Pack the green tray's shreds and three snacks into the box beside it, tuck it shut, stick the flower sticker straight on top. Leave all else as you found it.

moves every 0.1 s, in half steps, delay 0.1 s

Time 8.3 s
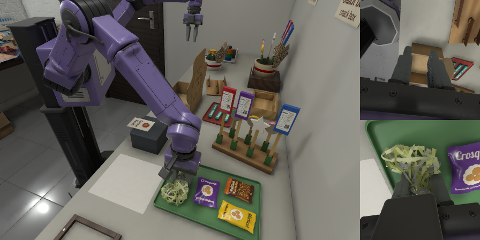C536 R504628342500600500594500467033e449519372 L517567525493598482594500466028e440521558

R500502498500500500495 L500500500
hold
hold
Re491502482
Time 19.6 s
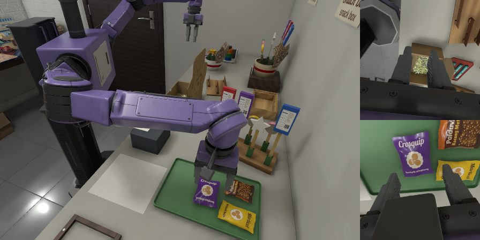C536 R525614331500600500596500474073e442553340 L517567525493598482594500466028e440522558

R496578512
R497566506
R500546502
R500524502500500500467
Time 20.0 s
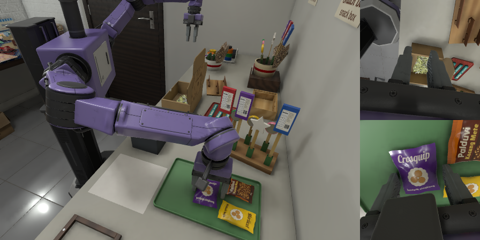C536 R524627333500600499596500472073e442556340 L517567525493598482594500466028e440522558

hold
R498504500
hold
R498500500
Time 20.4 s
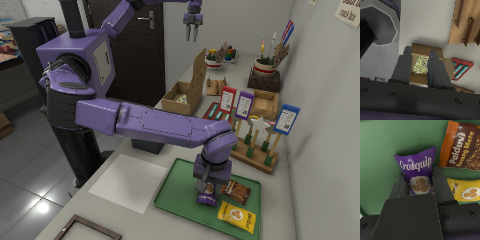C536 R525628334501600499596499472041e442556340 L517567525493598482594500466028e440522558

R498480502
R495452505500502502500e490490496
R491420517500508500500e481486491
R482402534500516498500e472478487
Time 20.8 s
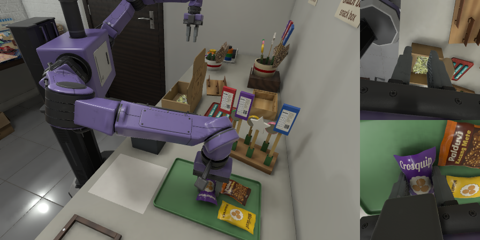C536 R524624334500600499596500472041e442556340 L517568524493598482594500466028e440522558

R470396558502530498500e460472485
R458404582503542496500e454474483
R445418607503552496500e449484480
R435434627503558496500e451492480
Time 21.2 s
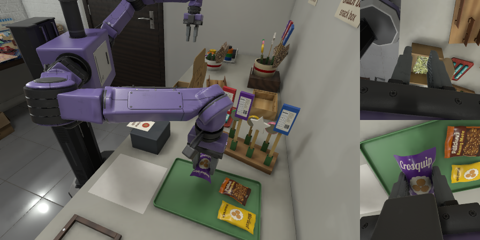C536 R520609344502600500590498456041e436552337 L517568525493598482594500466028e440522558

R427450640503562496500
R426464646505564497500
R423476650505564495500
R423484652505564495500
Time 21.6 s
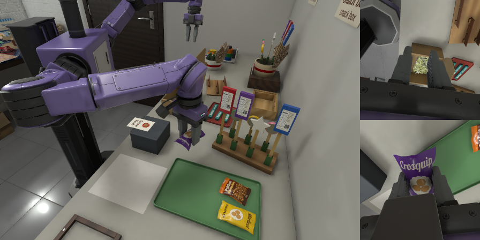C536 R509600366505600500570496428040e428551334 L517567525493598482594500466028e440521558

R423490654505564495500
R425494654505564497500e513448522
R428496657505566497500e527432537
R434498658505566497500e538416555
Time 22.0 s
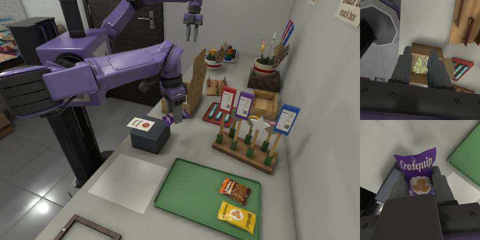C536 R497598390509600499540495409040e427545336 L517567524493598482594500466028e440521558

R442498661505564497500e547400576
R452498662505564495500e553392600
R465498667505564495500e559392625
R481498667505564495500e562400646
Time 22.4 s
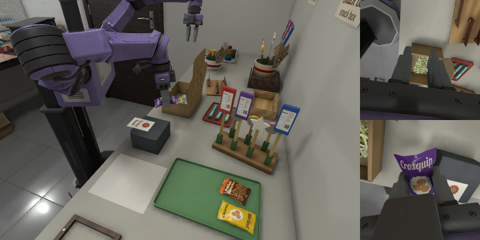C536 R488598415512599497505496400040e434530347 L517567524493598482594500466028e440522558

R508498665507562495500e564418660
R533500661507556495500e563442664
R561500650505540497500e566474656
R585502639504524499500e570504645
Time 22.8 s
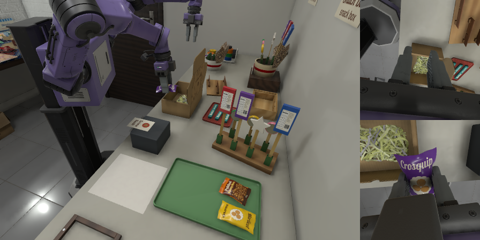C536 R490597441513599494472498404040e444515371 L517567525493598482594500466028e440521558

R597508627e570528631
R599516617e566542620
R586530597e557548600
R567538574e544546578
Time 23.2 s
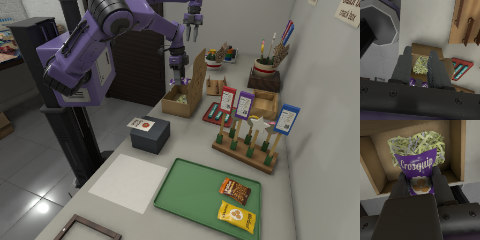C536 R505598461512599494465498406040e456517393 L517568525493598482594500466028e440522558

R541532547e529534547
hold
hold
hold
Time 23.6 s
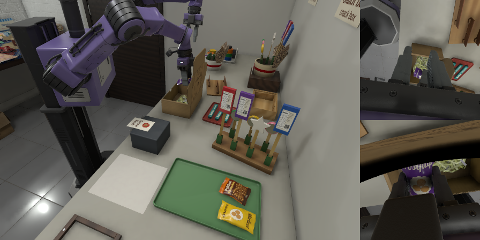C536 R512603468512599494465499406040e461523403 L517568525493598482594500466028e440521558

hold
hold
R500532500
R500566498500498498500
R498592498e521532507
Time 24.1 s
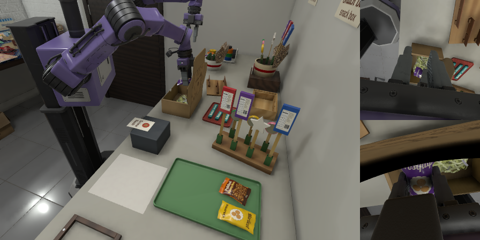C536 R512604468513599495465500406040e462524404 L517567525493598482594500466028e440521558

R501600496e525538506
R500590498
R502576498502500500529
R500548498
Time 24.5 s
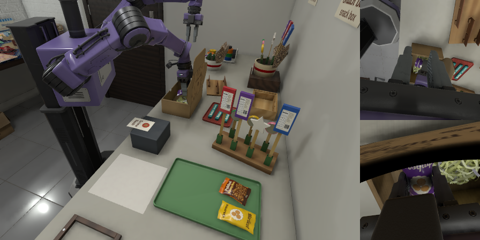C536 R512619468513599495466500406040e465529405 L517567525493598482594500466028e440521558

R500524500
hold
hold
hold
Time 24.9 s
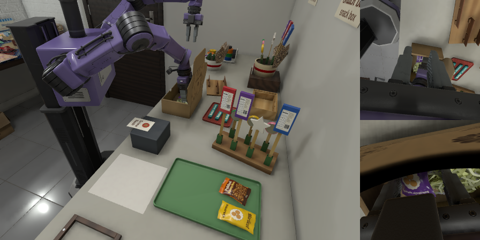C536 R512625468513599496466500406069e467532406 L517567525493598482594500466028e440521558

hold
hold
hold
R498468500
R496434501
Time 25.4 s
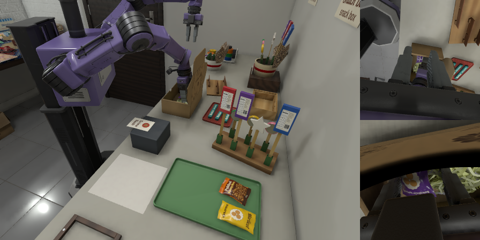C536 R512625468513599496466500406069e467532406 L517568525493598482594500466028e440521558

R494402501e474460484
R490392498e471458479
R485410479e473460465
R477438454e472462447
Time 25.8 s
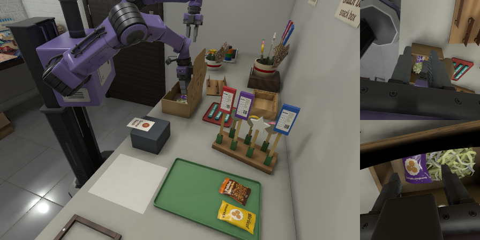C536 R511610468514599496466501406069e463526404 L517568525493598482594500466028e440522558

R467462418e466464420
R458476384e456466394
R454486359498502500500e445472374
R450494346e437482362
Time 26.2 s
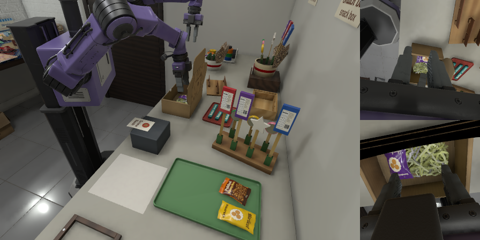C536 R506604455514599496466501406069e458520393 L517568525493598482594500466028e440522558

R451504338498502500500e432498357
R455510335498502500500e426512357
R464512332498502500500e421530360
R476512332e418546365
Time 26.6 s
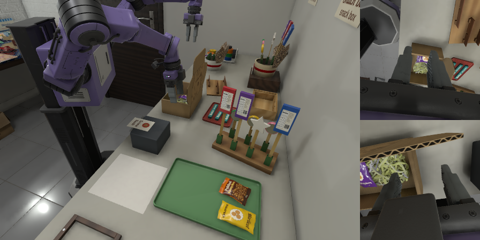C536 R499604429515599495465501406069e447519370 L517567525493598482594500466028e440522558

R496512333498502500500e421560376
R518510335498502500500e430570394
R542510339498502500500e446570417
R564508342498502500500e465564440
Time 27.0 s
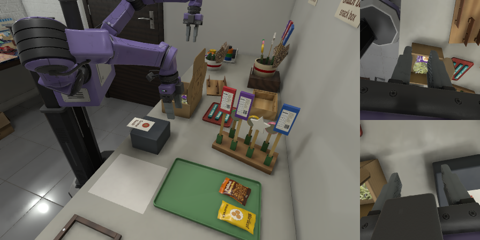C536 R499605402516599495464501407069e435527349 L517567524493598482594500466028e440522558

R581510349e486554461
R594512353496502499500e507542481
R604516359496504499500e527530496
R611516364e541522509
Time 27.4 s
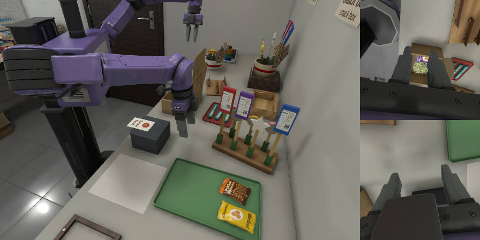C536 R512606378516599495463501407069e431537341 L517567525493598482594500466028e440522558

R614516366
R616516369
R614514370
R609512376
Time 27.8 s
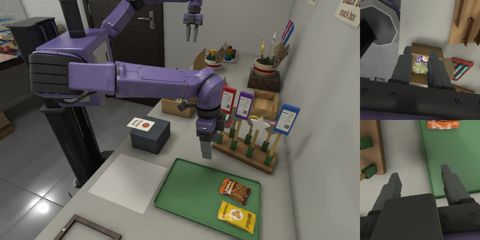C536 R530609357515599495462501407069e439540343 L517567525494598482594500466028e440521558

R592508391499500496500
R573504410
R546502442
R525500470
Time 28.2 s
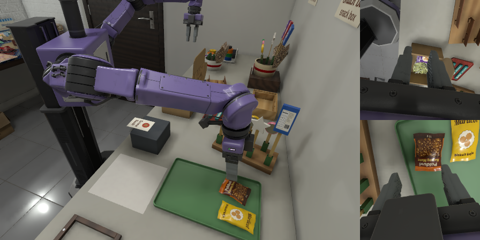C536 R544610340516599495462501408069e451544350 L517568524493598482594500466028e440521558

R510500487
hold
hold
hold
R497524493498514500500
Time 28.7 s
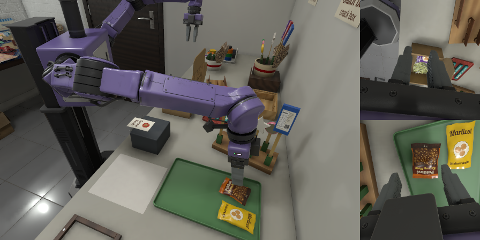C536 R546610338517598494462501407069e454546352 L517567525493598482594500466028e440521558

R494548489498526500500e501516494
R492570485498532502500
R494578485500526502500
R498574489500518500500
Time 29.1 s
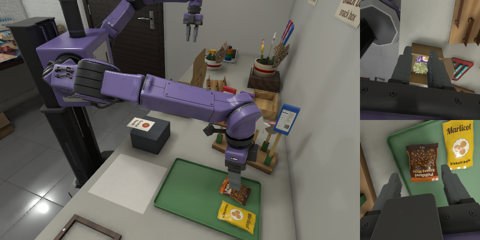C536 R545616337516598491453500412069e454548352 L517567525493598482594500466028e440521558

R501564494
R500544498
R500522498500500500466
hold
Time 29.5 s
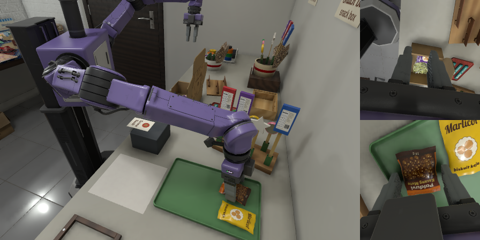C536 R545627335515598490446500416069e456552353 L517567525493598482594500466028e440521558

hold
hold
R500496502
R500474502
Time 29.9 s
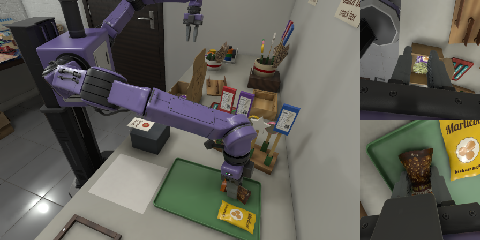C536 R545628335514598490446500416036e457553353 L517567525493598482594500466028e440521558

R497448506
R488420514
R476402525500498500500e462452482
R461394542500496500500e446446473
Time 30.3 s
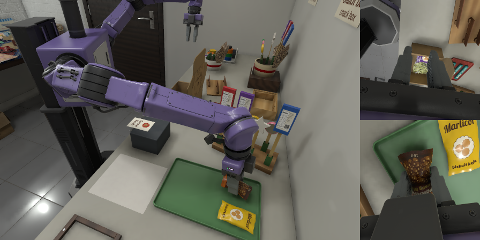C536 R545622336515598490446500416036e455549352 L517568524493598482594500466028e440521558

R444394562500494500500
R426404583500492500500
R409416599500492500500
R397430611500492502500e416464466
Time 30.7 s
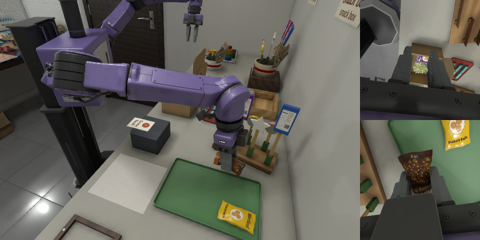C536 R537605344516598491448500414036e445540347 L517568524493598482594500466028e440522558

R390444618500492502500e422474469
R387456622500492502500e429482475
R385466625500492502500e442502472
R386472630502490502500e460524471
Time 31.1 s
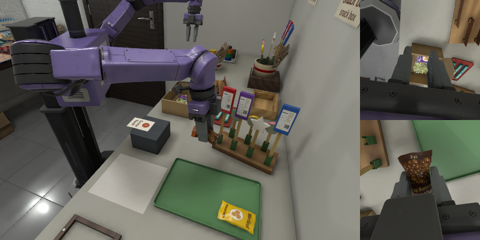C536 R520595363516598491452500412036e432535342 L517567525493598482594500466028e440522558

R388474632502490502500e480536474
R393476635500490502500e501532484
R401478638500492502500e514504502
R412482644500492502500e524466526
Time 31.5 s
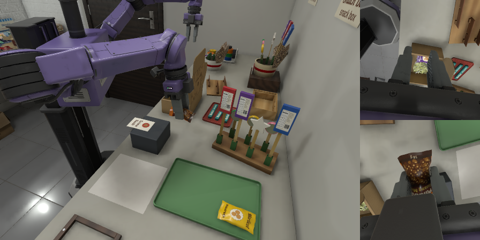C536 R503590384517598492457500410036e427539338 L517567524493598482594500466028e440522558

R425486650502492502500e533436550
R447492654502492502500e547422572
R472496651502492502500e559422588
R503502646502492502500e573430603
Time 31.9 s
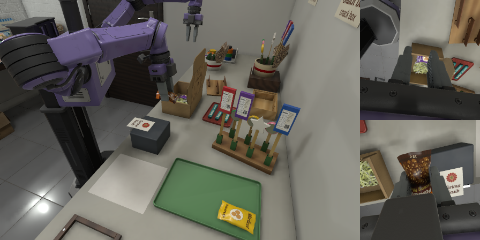C536 R490587407517598492461499408036e431531344 L517567525493598482594500466028e440522558

R530508642
R555520640
R569530639502496500500
R572546623
